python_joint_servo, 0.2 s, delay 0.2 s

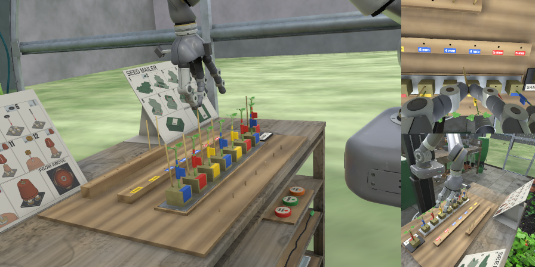R joints -24 40 -49 88 6 75 31, 654 -114 195, 1 -9 -100, 17 -98 9, 0, tips 0 -12 176, 30 105 171, 0 11 179, -30 106 170. Torso joints 813. Camera -17 679 381, 62 -74 -26, -78 -62 -8
arm.servo_j([-0.423, 0.704, -0.848, 1.532, 0.106, 1.305, 0.535])
arm.gripper.move(0.000)
arm.move_thumb(0.000, -0.012, 0.176)
arm.move_index(0.030, 0.105, 0.171)
arm.move_middle(0.000, 0.011, 0.179)
arm.move_ring(-0.030, 0.106, 0.170)
torso.move(0.813)

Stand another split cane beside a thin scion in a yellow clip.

arm.servo_j([-0.433, 0.602, -0.885, 1.728, 0.109, 1.166, 0.499])
arm.move_thumb(0.000, -0.007, 0.174)
arm.move_middle(0.000, 0.002, 0.176)
